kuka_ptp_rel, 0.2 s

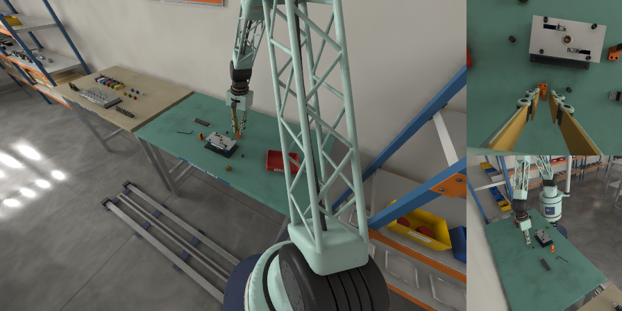R joints 9 41 105 0 35 43, 782 -125 49, 0 0 -100, 79 61 0, 27. Torso joints 78. Base. Head -21 48. Camera 54 182 686, 63 -24 -74, -35 -94 0

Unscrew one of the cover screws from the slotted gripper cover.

PTP_REL {A1 -0.31, A2 -2.09, A3 0.04, A4 -0.01, A5 2.08, A6 -0.69}
GRIP(15.2)
